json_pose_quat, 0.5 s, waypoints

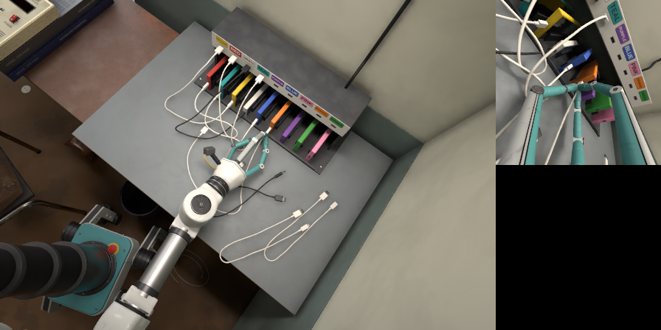R 543 -453 46, 92 -29 -26, -14 -87 48, 0, tips 0 -7 198, 4 1 196, -8 2 198. Base. Camera 180 -464 841, 32 3 -95, 33 -94 8
{"arm": {"position": [0.543, -0.453, 0.046], "rotation": [0.245, 0.790, 0.085, 0.556], "gripper": 0.000, "thumb": [0.000, -0.007, 0.198], "index": [0.004, 0.001, 0.196], "middle": [-0.008, 0.002, 0.198]}, "base": [0.000, 0.000, 0.000]}

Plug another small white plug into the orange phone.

{"arm": {"position": [0.541, -0.453, 0.047], "rotation": [0.245, 0.791, 0.081, 0.555], "gripper": 0.014, "thumb": [0.000, 0.010, 0.192], "index": [-0.014, -0.008, 0.189], "middle": [0.014, -0.008, 0.189]}}
